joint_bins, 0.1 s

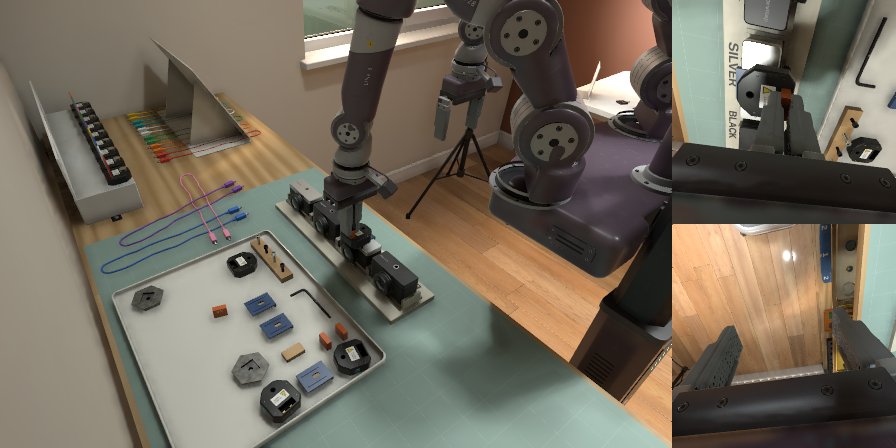R joints -39 18 20 104 0 39 39, 348 44 220, 0 0 -100, 0 100 0, 94. L joints 40 29 18 122 1 12 -41, 295 387 117, 0 0 -100, 0 100 0, 9. Torso joints 773. Base. Camera -246 797 657, 65 -45 -62, -57 -82 0

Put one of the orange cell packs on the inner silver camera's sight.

128 128 128 128 128 128 128 255 128 128 128 128 128 128 128 92 128 128 128 128
